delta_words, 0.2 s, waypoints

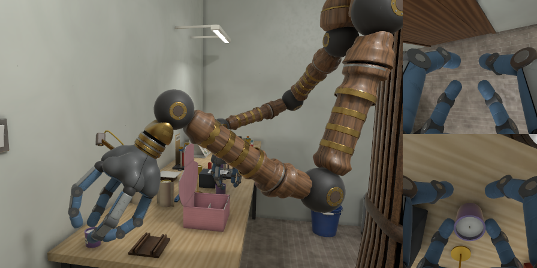R 131 459 1493, 14 99 1, -62 10 -78, 71, tips 0 -45 178, 43 0 177, 1 46 178, -46 -2 178. L -211 273 596, -56 82 -16, -34 -5 94, 44, tips 0 32 179, 32 0 179, 0 -32 179, -32 0 179. Base. Camera 514, 0 14 99, 100 0 0

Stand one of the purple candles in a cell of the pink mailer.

R right 0 tipaway 0 close 3t500500500i500500500m498497499r503502499 L right 0 tipaway 0t500500500i500500500m500500500r501500500 B500500500
